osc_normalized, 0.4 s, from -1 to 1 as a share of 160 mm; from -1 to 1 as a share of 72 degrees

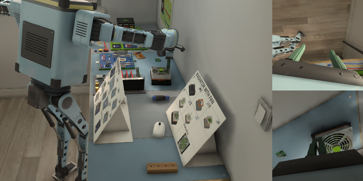R 552 -413 76, 0 0 -100, -87 -49 0, 8. L 241 419 263, 0 1 -100, 91 41 1, 82. Base. Camera -1086 -1296 1021, 70 49 -53, 58 -81 2

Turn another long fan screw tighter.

[0.000, 0.000, 0.000, 0.000, 0.000, -0.056, 1.00, 0.000, 0.000, 0.000, 0.000, 0.000, 0.000, -0.49, 0.000, 0.000, 0.000]
